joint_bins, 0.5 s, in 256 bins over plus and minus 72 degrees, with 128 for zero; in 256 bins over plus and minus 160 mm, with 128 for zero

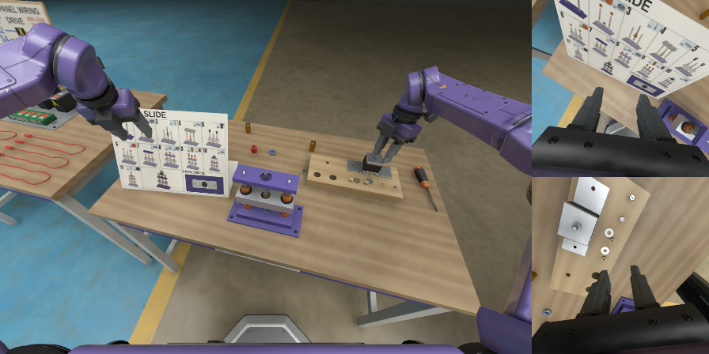R joints 117 41 50 61 90 108 44, 590 -367 190, -13 9 -99, -92 -38 9, 31. L joints 148 57 46 101 77 94 16, 546 331 314, 34 6 -94, 18 -98 0, 51. Torso joints 684. Base. Head 0 50. Camera 127 0 636, 64 0 -77, 0 -100 0

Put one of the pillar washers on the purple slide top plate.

117 134 130 137 125 103 130 85 128 128 128 128 128 128 128 137 128 128 128 128 128 128
